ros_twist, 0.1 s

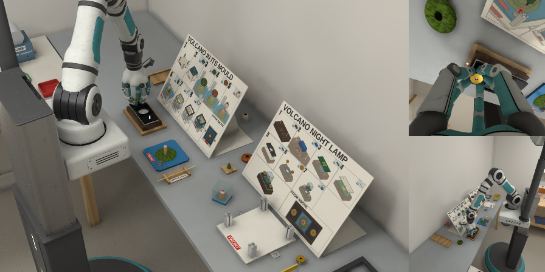R 409 332 924, 0 0 -100, -54 -84 0, 23, tips 0 -18 146, 16 -9 147, 16 11 146, -5 20 146, -20 -4 147. Base. Camera -352 -1268 2196, 43 64 -64, 83 -56 0

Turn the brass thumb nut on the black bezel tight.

twist: {linear: {x: 0.000, y: 0.000, z: 0.000}, angular: {x: 0.00, y: 0.00, z: 0.00}}
gripper: {position: 0.024}
thumb: {thumb_x: 0.000, thumb_y: -0.018, thumb_z: 0.004}
index: {index_x: 0.020, index_y: -0.008, index_z: -0.003}
middle: {middle_x: 0.006, middle_y: 0.011, middle_z: -0.001}
ring: {ring_x: -0.012, ring_y: 0.012, ring_z: 0.000}
little: {little_x: -0.019, little_y: -0.008, little_z: -0.002}
cmd_vel: {linear: {x: 0.000, y: 0.000}, angular: {z: 0.00}}
